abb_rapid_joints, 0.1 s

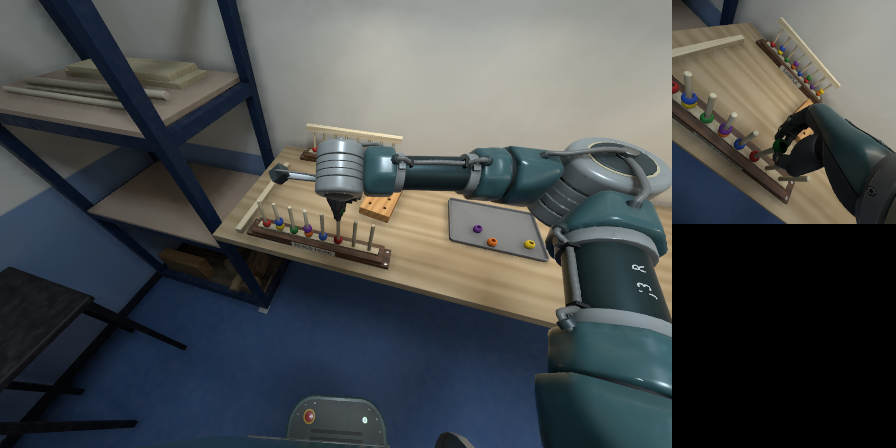R joints 96 28 -92 117 57 -91 92, 505 15 1033, 1 -2 -100, 100 -7 1, 14, tips 15 31 124, 24 60 126, 6 59 125, -10 43 56, -22 42 51. Torso joints 705. Base. Camera 132 1 1423, 65 3 -76, 5 -100 0
MoveAbsJ [95.7,28.0,-91.8,116.9,57.3,-91.2,92.4], vmax, fine, tool0;
g_MoveTo 13.8;
Set_thumb [14.8,31.1,124.0];
Set_index [24.2,60.4,125.7];
Set_middle [5.9,59.5,124.8];
Set_ring [-9.8,42.9,55.7];
Set_little [-22.1,42.1,50.5];
Set_torso [704.8];
Set_base [0.0,0.0,0.0];

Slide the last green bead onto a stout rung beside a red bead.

MoveAbsJ [94.2,28.0,-92.8,117.1,55.4,-90.6,93.1], vmax, fine, tool0;
g_MoveTo 0.2;
Set_thumb [16.7,45.0,120.1];
Set_index [22.4,52.2,122.9];
Set_middle [5.8,54.3,122.8];
Set_ring [-9.9,43.1,55.7];
Set_little [-21.8,42.1,50.4];
Set_base [0.0,0.2,0.0];
